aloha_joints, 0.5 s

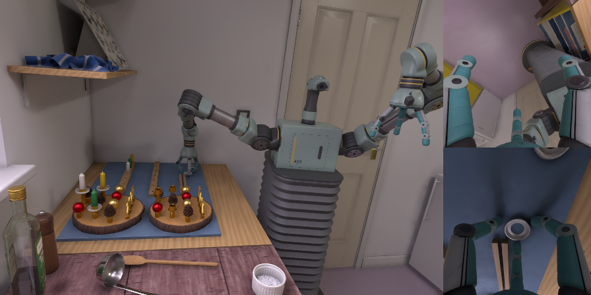R joints 150 60 66 120 63 60 -91, -107 -568 27, 0 0 -100, 29 96 0, 56, tips 0 -36 146, 31 18 147, -31 17 147. L joints 142 29 -103 82 -100 139 -88, 421 166 417, 0 0 -100, 0 -100 0, 142, tips 0 82 147, 71 -41 147, -71 -41 147. Torso joints 344. Base. Camera 1285 -412 568, -96 1 -27, -1 100 8
[2.474, 0.498, -1.803, 1.428, -1.745, 2.430, -1.539, 1.00, 0.000, 0.082, 0.147, 0.071, -0.041, 0.147, -0.071, -0.041, 0.147, 2.610, 1.039, 1.151, 2.095, 1.108, 1.047, -1.593, 0.39, 0.000, -0.036, 0.146, 0.031, 0.018, 0.147, -0.031, 0.017, 0.147, 0.344, 0.000, 0.000, 0.000]

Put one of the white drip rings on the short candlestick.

[2.475, 0.497, -1.803, 1.427, -1.745, 2.431, -1.538, 1.00, 0.000, 0.082, 0.147, 0.071, -0.041, 0.147, -0.071, -0.041, 0.147, 2.609, 1.041, 1.154, 2.092, 1.109, 1.044, -1.591, 0.24, 0.000, -0.029, 0.146, 0.026, 0.015, 0.147, -0.027, 0.016, 0.147, 0.344, 0.000, 0.000, 0.000]
